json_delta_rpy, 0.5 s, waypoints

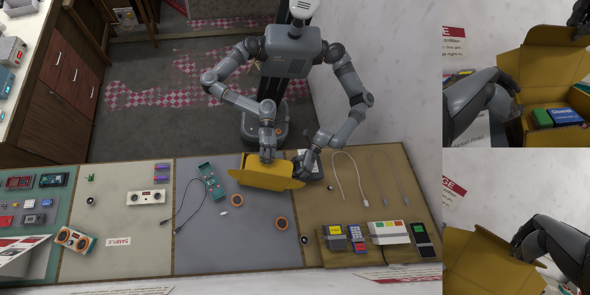R 712 -96 253, 71 6 -70, 70 -5 71, 1, tips 17 35 124, 24 52 123, 6 53 125, -13 52 120. L 701 33 101, 31 -67 -68, -94 -10 -33, 29, tips 17 -26 123, 26 -72 125, 6 -71 125, -15 -72 121. Base. Camera 1001 -239 1097, -36 -7 -93, -11 99 -3

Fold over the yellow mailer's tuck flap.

{"right": {"position": {"x": 1.0, "y": -0.1, "z": -0.9}, "rotation": {"roll": 0.4, "pitch": -0.5, "yaw": 0.0}, "grip": 0.28, "thumb": {"thumb_x": 0.0, "thumb_y": -13.7, "thumb_z": -0.3}, "index": {"index_x": 1.7, "index_y": 17.8, "index_z": 1.4}, "middle": {"middle_x": 0.0, "middle_y": 17.0, "middle_z": -0.1}, "ring": {"ring_x": -1.2, "ring_y": 16.0, "ring_z": 0.4}}, "left": {"position": {"x": -0.2, "y": 0.2, "z": -7.1}, "rotation": {"roll": 0.9, "pitch": 0.3, "yaw": -0.3}, "grip": 0.57, "thumb": {"thumb_x": -6.3, "thumb_y": 23.4, "thumb_z": -0.2}, "index": {"index_x": 0.2, "index_y": -1.1, "index_z": 0.1}, "middle": {"middle_x": 0.0, "middle_y": -1.2, "middle_z": 0.2}, "ring": {"ring_x": -0.3, "ring_y": -1.1, "ring_z": 0.0}}}
